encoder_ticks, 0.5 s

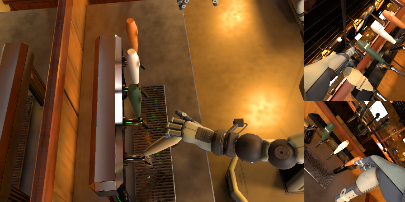R joints 153 -1 -2 28 -42 -87 42, 543 -148 1520, 0 0 -100, 100 0 0, 81, tips 13 -10 103, 18 89 104, 3 90 105, -11 90 102. L joints 161 12 -6 94 -29 2 -20, 638 188 1364, 56 -25 -79, -72 31 -62, 0, tips 54 -81 67, 19 -68 88, 4 -70 93, -11 -66 89. Torso joints 836. Camera 693 546 2136, 1 -52 -85, -100 6 -5
3788,2040,2027,2367,1567,1057,2527,81,13,-10,103,18,89,104,3,90,105,-11,90,102,3875,2183,1984,3116,1722,2071,1815,0,54,-81,67,19,-68,88,4,-70,93,-11,-66,89,836

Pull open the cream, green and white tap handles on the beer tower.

3784,2040,2029,2362,1572,1055,2523,81,13,-10,103,18,89,104,3,90,105,-11,90,102,3833,2092,2069,2988,1833,2106,1945,0,54,-81,66,19,-68,88,4,-70,94,-11,-66,88,836
